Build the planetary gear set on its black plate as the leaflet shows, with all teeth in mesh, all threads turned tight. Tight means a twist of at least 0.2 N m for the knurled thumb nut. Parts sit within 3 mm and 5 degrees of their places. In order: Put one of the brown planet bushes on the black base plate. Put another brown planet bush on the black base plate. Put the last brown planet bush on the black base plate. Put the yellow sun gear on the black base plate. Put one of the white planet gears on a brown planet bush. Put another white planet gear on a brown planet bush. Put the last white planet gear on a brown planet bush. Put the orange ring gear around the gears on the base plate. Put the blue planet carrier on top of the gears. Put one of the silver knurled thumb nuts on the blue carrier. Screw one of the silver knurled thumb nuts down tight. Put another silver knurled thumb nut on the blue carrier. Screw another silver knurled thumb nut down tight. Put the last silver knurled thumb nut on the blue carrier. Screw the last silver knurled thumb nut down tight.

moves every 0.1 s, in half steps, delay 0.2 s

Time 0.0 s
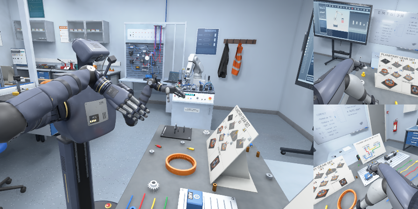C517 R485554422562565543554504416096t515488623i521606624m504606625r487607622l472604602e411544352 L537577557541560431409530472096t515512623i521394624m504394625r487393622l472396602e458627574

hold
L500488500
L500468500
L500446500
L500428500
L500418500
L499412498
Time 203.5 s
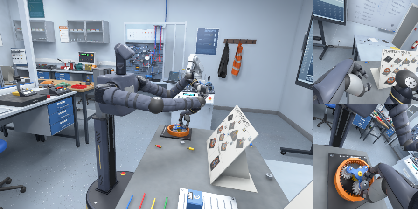C517 R553625550499600500448500585023t514528624i523565625m506567626r490540566l479539560e501574494 L585578568487564424401500517004t515467624i515439625m507456574r490459566l478461560e533597663

R500500500502584499500t503524491i498487496m499486494r500500497l500500497
R499500498501586497500t504528489i498485496m499485494l501500497
R504500499501586497500t505527489m499483493r500500497l501500497e465474438
R508500497502586499500r500500497
R508500497502572499500i497490496m499481492r500500497l500500498
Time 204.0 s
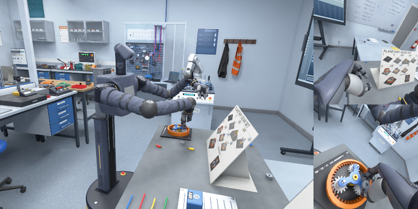C517 R552625550499600500521500598017t512531623i524560625m506567625r490540563l479539556e492572475 L585578568487564424401500517004t515467624i515439625m507456574r490459566l478461560e533597663

R508498497499552498500t510526490i497489496r500500497l500500498e490460484
R505498496499530498500e495470493
Rr500501497l500501498
hold
hold
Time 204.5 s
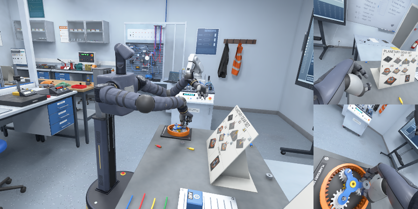C517 R552625551499600501558500582016t514532623i524559624m505567625r490540558l479540553e489565471 L585578569487564424401500517004t515467624i515439625m507456574r490459566l478461560e532597663

R508498493497514499500r499501499l500501499
R508500493497526499500
R508498493499530498500
R509498490499530498500r500501499l500501499e501476504
R511498490497522499500t503526489i497490496m500479491e501480504
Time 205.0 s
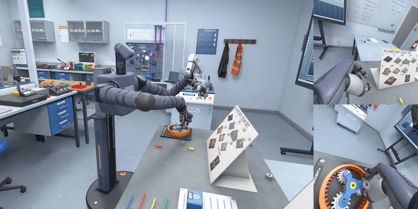C517 R552625552499600501569500573014t517533623i524558624m505567625r490542557l478541552e489562471 L585578569487564424401500517004t515467624i515439625m507456574r490459566l478461560e532597663

R510498488t499524490m500478491r500501499e501490502
Rt495518493i498491497m499478491
Rt495516493i499491497m499483494r500501500
Rt496510496
R506496481t494502499i500497498m500490495r500499502l500499501
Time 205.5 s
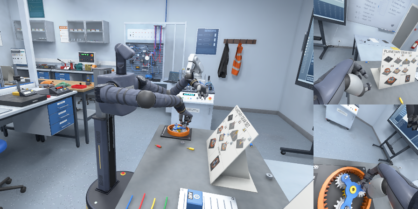C517 R552625553499600501575500567000t525548618i522555624m505563625r490543556l478542551e490560472 L585578569487564424401500517004t515467624i515439625m507456574r490459566l478461560e532597663

R506490481t491486504i500507500m500500498r500498506l501498505
R505482483t490475506i501514501m500507500r500499506l500499506
R505476483t489472506i501513501m500507500r500499504l501498507
R505482485t487473504i500509501m500507500r500500502
R503486497t494489501m500503500r500500502
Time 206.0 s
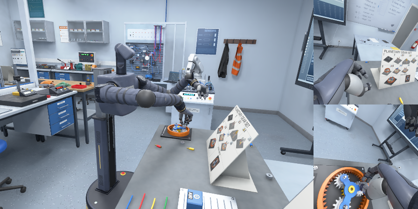C517 R553622550500600500575500566025t518529624i524568625m506569625r490541562l478540557e489558471 L585578568487564424401500517004t515467624i515439625m507456574r490459566l478461560e533597663

R501488504t499499500m501500500r500500502 L501500504
R499490504500498500500t501504500m500499500r500500502
R499494503500492500500t502504500r500500502 L499498503500498500500
R501498497500484500500
R501500497500476500500r500499501
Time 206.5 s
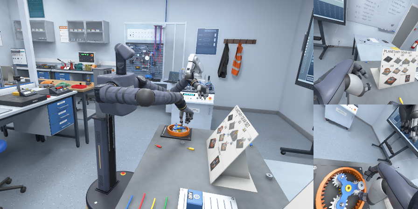C517 R553619550500600500574500568035t514521625i523571625m506572625r490541565l479539559e489557471 L585578569487564424401500516004t515467624i515439625m507456574r490459566l478461560e533597663

R501500497500472500500
R499500498500468500500 L499500498
R499498496500466500500
R501498496500466500500 L499500498500502500500
R501498497500464500500e510518509
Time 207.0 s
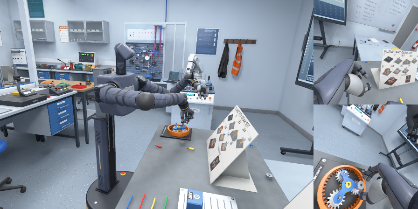C517 R553619550500600500552500585035t515522625i523571625m506572625r490540566l479539559e489563471 L585578569488564424401500516004t515467624i515439625m507456574r490459566l478461560e533597663

R502500499498464501500
R500500500498464501500
R499500498500466500500
R501498497500466500500
R501498497500464500500
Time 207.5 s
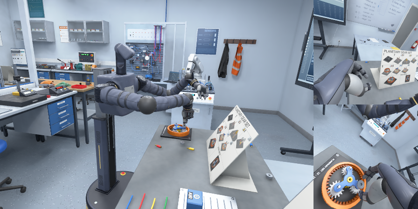C517 R553619549500600500521500598035t515522625i523571625m506572625r490540566l479539559e492568474 L585578569487564424401500517004t515467624i515439625m507456574r490459566l478461560e533597663

R501498497500464500500
R501500497498466501500
R500500500498466501500e517498530
R499500498500466500500
R501498497500466500500
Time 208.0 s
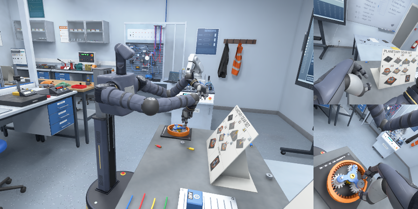C517 R554619549500600500487500599035t515522625i523571625m506572625r490540566l479539559e496570482 L585578568487564424401500517004t515467624i515439625m507456574r490459566l478461560e533597663

R501498497498464501500
R501498497498464501500
R500498500498466501500
R500500500498466501500
R501498497500470500500
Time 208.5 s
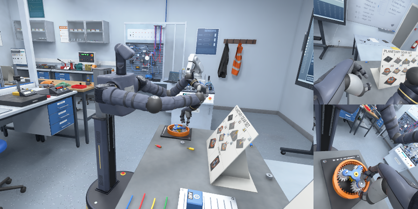C517 R554618548500600499454501589035t515522625i523571625m506572625r490540566l479539559e500571491 L585578568487564424401500517004t515467624i515439625m507456574r490459566l478461560e533597663

R501498497500476500500
R499500498498482501500
R499500498498486501500e507488519
hold
hold
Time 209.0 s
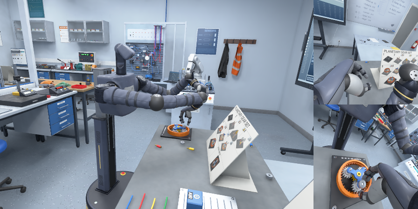C517 R554618548500600499436501577035t515522625i523571625m506572625r490540566l479539559e503569499 L585578568487564424401500517004t515467624i515439625m507456574r490459566l478461560e533597663

hold
R499504503
R498510505502498499500
R498516507
R496518508
R496518508
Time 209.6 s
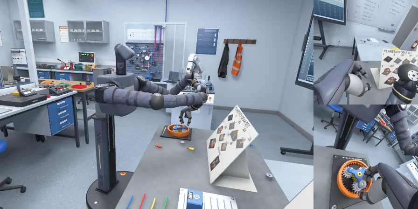C517 R554620548500600500435500576035t515522625i523571625m506572625r490540566l479539559e503570499 L585578568487564424401500517004t515467624i515439625m507456574r490459566l478461560e533597663

R498516505
R498512505
R499508504
hold
hold
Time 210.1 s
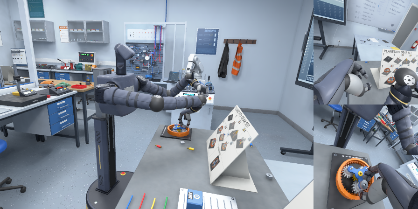C517 R553624550500600500435500576035t515522625i523571625m506572625r490540566l479539559e503572500 L585578568487564424401500517004t515467624i515439625m507456574r490459566l478461560e533597663

hold
R497500499502504499500t500506500i500495500m500495500
R497500499502510499500
R499500498500526500500t500505500i500495500m500495500
R499500498500542500500t500504500i500495500m500495500
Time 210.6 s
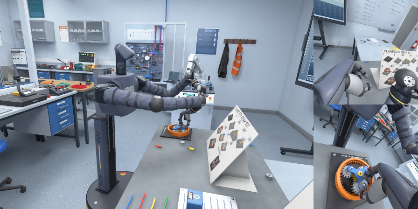C517 R553624550500600500438500578027t515526625i523568625m506568625r490540566l479539559e503573498 L585578569487564424401500517004t515467624i515439625m507456574r490459566l478461560e533597663

R499500498500566500500t500504499i500498500m500498500e471500427
R499500498502588499500t501508498i500497499m500496498r500501498l500501498
R499500498502596499500t501512496i499495498m500494497r500500497l501500497
R499500498502596499500t502511497r500500497l501500497e459476428
R502498499501588497500r500500497l501500497e468446446
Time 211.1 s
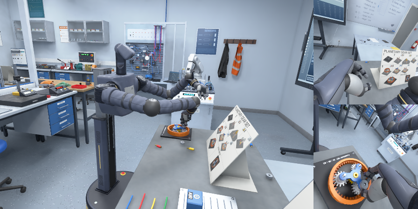C517 R553625550499600500500500600021t514530624i524565625m506567625r490541564l479539558e494573479 L585578568487564424401500517004t515467624i515439625m507456574r490459566l478461560e533597663

R502498499501578497500t503509498r500500497
R501498497502572499500r500500497l500500498e485434482
R501498497502568499500t506510498r500500497l500500498
R497500499500564500500e499468503
R496500501500566500500i499492498m500496499r500501497l500501498e503516501
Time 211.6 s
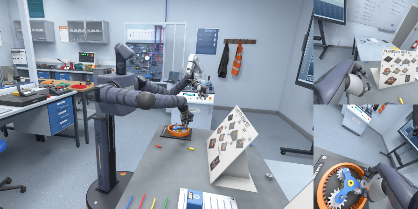C517 R553624550500600500567500574020t512531624i524566625m506565625r490540560l479539554e489557471 L585578568487564424401500517004t515467624i515439625m507456574r490459566l478461560e533597663

R498500501500576500500e508562504
R501500497500588500500e518558519
R500500500502594499500t506509497i498493498r499501499l500501499 Le501498502
R501498502500598500500
R501498504500598500500t507510497m500498499r499501499l500501499
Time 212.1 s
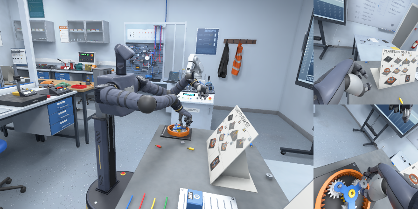C517 R553624550500600501600500508019t513531624i525566625m506563624r490541557l479540552e492566475 L585578568487564424401500517004t515467624i515439625m507456574r490459566l478461560e533597663

R501500504498598501500e543502584
R501500504498600501500e538500586
R503498508500596500500t510510498r500501500 Le498498501
R505498509500578500500t511511497i499496499e525508574
R506500504498556501500e515506554 Le502504499
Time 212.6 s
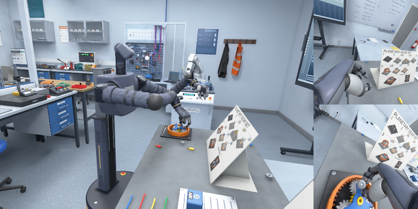C517 R552624550501600501566501425018t511530624i523564625m506562624r490542556l478541551e502569496 L585577568487564424401500517004t515467624i515439625m507456574r490459566l478461560e532596664

R505500502498530501500i499495499
R503500497m500498499
R503500497500502500500
hold
R502500499500500500500
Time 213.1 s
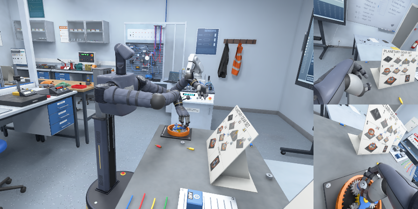C517 R553624550501600500545500411020t514529624i523565625m506562624r490543556l478541551e504570502 L585578569487564424401500517004t515467624i515439625m507456574r490459566l478461560e533597664

hold
hold
hold
R504502499501496502500t506510498i499496499
R506502498501488502500t503504499i500498499m500499499
R504500499501476502500t500499500i500501500m500501500
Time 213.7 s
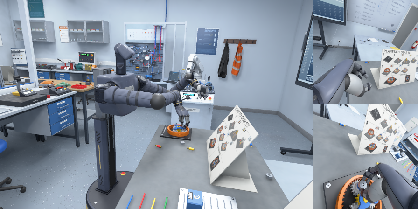C517 R553624550501600500545500411020t514529624i523565625m506562624r490543556l478541551e504570502 L585578569487564424401500517004t515467624i515439625m507456574r490459566l478461560e533597664

R504500499499458503500t500499500i500502500m500502500
R504502499499434503500t500498500i500504501m500504501
R500502500500412500500i500502500m500503500e476478428
R497500499500404500500
R497500497501402502500
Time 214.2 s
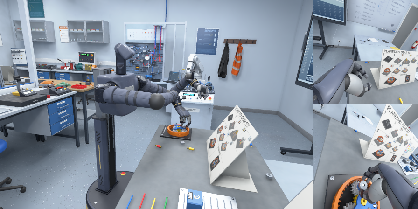C517 R554624550500600500578500437026t514525624i523568625m506565624r490543556l478541551e500566490 L585578569487564424401500517004t515467624i515439625m507456574r490459566l478461560e533597663

R497502499501400502500t500499500e457494424
R498500501500402500500i500501500m500501501r500499504l501498503
R498500501500410500500m500502501l501498505
R499500498500418500500t501500500m500502501r500497504e476482468 Le500500500
R500500500503422501500r500498503l500500503
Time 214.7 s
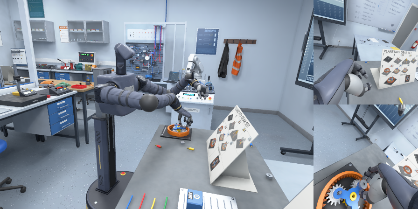C517 R553624550500600499597500524028t514525624i523568625m506567624r490542558l479540553e491565473 L585578568487564424401500517004t515467624i515439625m507456574r490459566l478461560e533597664

R502498499503426501500r500499503l500500502
R502500499502430499500
R502500499502430499500l500500501e504528505
R500500500500426500500r500500502l500500502
R500500500498422501500
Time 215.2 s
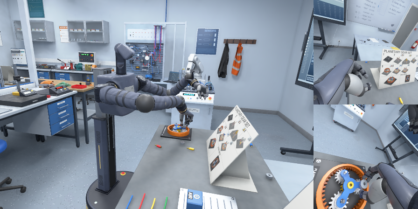C517 R553625550500600500557500582029t515525624i523569625m506568625r490540563l478539557e489566471 L585578568487564424401500517004t515467624i515439625m507456574r490459566l478461560e533597664

R500500500498414501500
R500500500500406500500e539520567
R500500500500402500500
R500498500500408500500
R499500503498426501500
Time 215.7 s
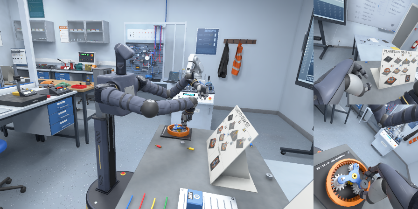C517 R553624550500600500480500598029t515525624i523569625m506569625r490540565l478539559e498574486 L585578568487564424401500517004t515467624i515439625m507456574r490459566l478461560e533597663

R500500500497446499500
R499500498497472499500r500500501
R499500498
Rl501500501
hold
